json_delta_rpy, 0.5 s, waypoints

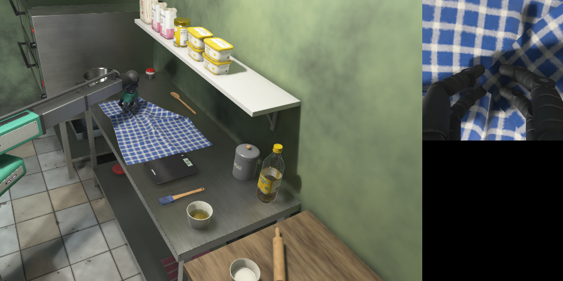R 259 920 24, -24 24 -94, 55 83 7, 19, tips 18 -18 147, 18 17 147, -18 18 147, -18 -17 147. Camera 1059 -688 1039, -15 81 -56, 97 24 9

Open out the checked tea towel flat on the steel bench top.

{"arm": {"position": {"x": -4.2, "y": 2.8, "z": 5.1}, "rotation": {"roll": 6.5, "pitch": -4.3, "yaw": -1.4}, "grip": 0.16, "thumb": {"thumb_x": 0.0, "thumb_y": 0.3, "thumb_z": 0.3}, "index": {"index_x": 0.0, "index_y": -0.5, "index_z": 0.0}, "middle": {"middle_x": 0.0, "middle_y": 0.1, "middle_z": 0.0}, "ring": {"ring_x": 0.0, "ring_y": 0.8, "ring_z": 0.3}}}
